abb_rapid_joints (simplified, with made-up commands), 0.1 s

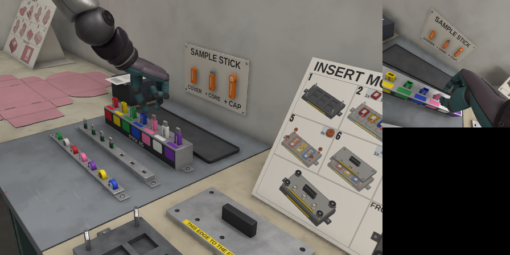R joints -10 42 -18 107 -38 -11 49, 599 -33 116, 5 0 -100, 99 -14 5, 5, tips 15 33 124, 16 62 125, 7 43 73, -10 41 65, -21 39 59. Torso joints 737. Base. Camera 145 -735 447, 58 70 -42, 78 -63 1
MoveAbsJ [-9.8,42.5,-17.8,107.5,-37.9,-11.1,48.6], v10, fine, tool0;
g_MoveTo 4.6;
Set_thumb [15.1,32.7,124.4];
Set_index [15.8,61.6,125.3];
Set_middle [6.7,42.9,73.2];
Set_ring [-9.6,41.0,64.6];
Set_little [-21.2,38.9,59.4];
Set_torso [737.0];
Set_base [0.0,0.0,0.0];

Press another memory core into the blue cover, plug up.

MoveAbsJ [-15.5,39.1,-21.9,113.8,-34.7,-13.3,46.8], v300, fine, tool0;
Set_thumb [15.3,32.8,124.4];
Set_index [15.2,61.7,124.7];
Set_middle [6.6,44.0,74.5];
Set_ring [-9.6,40.0,65.6];
Set_little [-20.9,38.8,59.9];
Set_base [0.0,-0.1,0.0];
